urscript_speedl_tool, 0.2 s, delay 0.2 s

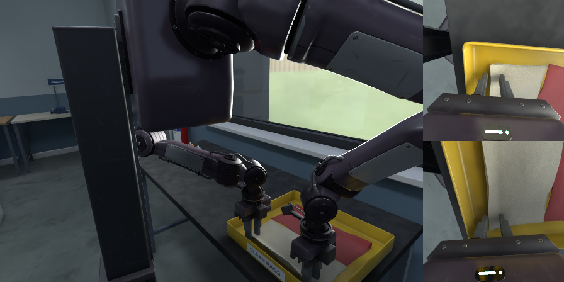R 223 499 459, 0 100 0, 83 0 55, 26. L 108 499 631, 0 100 0, 84 0 55, 26. Base. Camera 526, -1 28 96, 100 5 0

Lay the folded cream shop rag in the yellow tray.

speedl(in_tool([-0.001, 0.000, -0.086, -0.01, -0.02, 0.00]), a=5) # right
rq_move(196) # right
speedl(in_tool([-0.001, 0.001, -0.089, 0.01, 0.01, 0.00]), a=5) # left
rq_move(195) # left
set_base([0.000, 0.000, 0.00])
